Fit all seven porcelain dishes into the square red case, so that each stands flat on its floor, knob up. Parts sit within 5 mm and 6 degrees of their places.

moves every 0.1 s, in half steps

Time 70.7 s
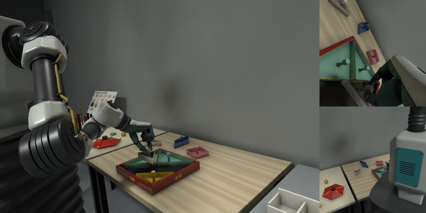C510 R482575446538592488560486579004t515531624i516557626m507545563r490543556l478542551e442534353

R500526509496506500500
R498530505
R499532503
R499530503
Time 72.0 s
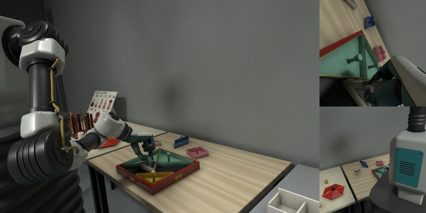C510 R482586447538592486561487578004t515531624i516557626m507545563r490543556l478542551e432540357

R498512505
R500504504
R500502504
hold
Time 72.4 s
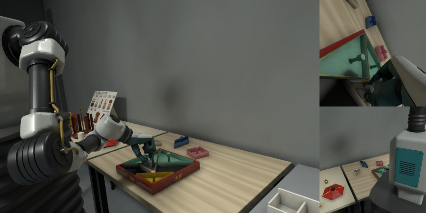C510 R482588447538592486561487578004t515531624i516557626m507545563r490543556l478542551e432540357

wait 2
Rt501506498i501494498
R499496503t500499500i500499500
Rt500498500i500502500
R499492503t500497500i499504500
R497480504t500491500i499514499m500500502r500499502l500499501
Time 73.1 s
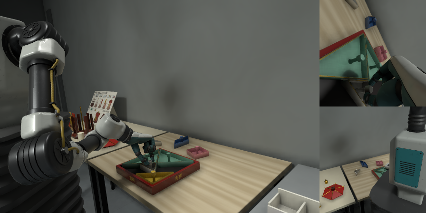C510 R482587447538592486561487578010t515528624i516560626m507545563r490543556l478542551e432540357

R502466508500498500500t500489500i499515499m500497504r500497503l501497503
R516460534500484500500t500495500i500510500m499500505r500498506l500499504
R534460568502470499500m499500506r500499504l500499503
R547472595502458499500m500500506r500500503l501499505
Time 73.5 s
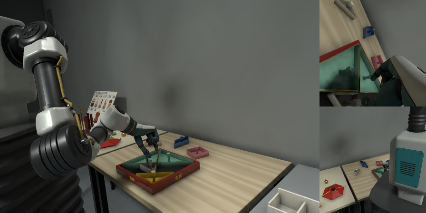C510 R486580456539592491550486585023t515521624i515573626m506544569r490540561l478540555e443538359

R553486608502452499500m500500505r500500502
R554496611502448499500m500500502r500500502l501500504
R554498611502448499500m500500502r500500502l500500502
R555498611502448499500r500500502
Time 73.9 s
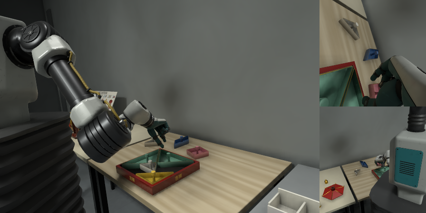C510 R497580477540591505519486597022t515521624i515573626m506543573r490540564l479539559e463535370

R557498612503448501500r500500502
R556498611503448501500
R558496610503450501500
R558496610504450500500
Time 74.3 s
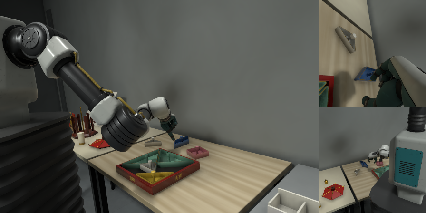C510 R507580496536592517489485598022t515521624i515573626m506543574r490540566l479539560e471536388

R557496608504450500500
R552500601503452501500
R547502595503456501500
R533506575503464501500
